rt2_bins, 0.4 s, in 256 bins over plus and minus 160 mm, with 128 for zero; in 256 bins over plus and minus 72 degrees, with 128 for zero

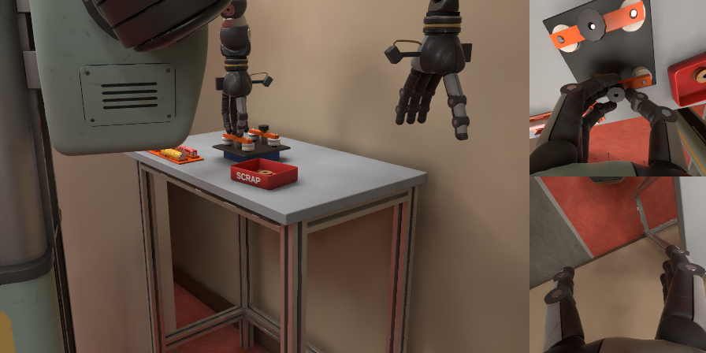R 563 61 183, 0 0 -100, 0 100 0, 126, tips 0 -75 145, 23 74 147, 0 74 147, -23 74 147. L 344 587 90, 0 -1 -100, 1 -100 1, 24, tips 0 19 145, 23 -8 143, 0 -23 148, -23 -7 144. Base. Camera 24 -720 353, 27 92 -28, 96 -29 -1

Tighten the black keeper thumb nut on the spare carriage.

0 128 128 128 128 128 128 0 128 128 128 128 128 128 128 128 128 128 128 128 128 128 128 128 128 128 196 128 131 128 128 124 128 128 126 128 128 125 128 128 128 128
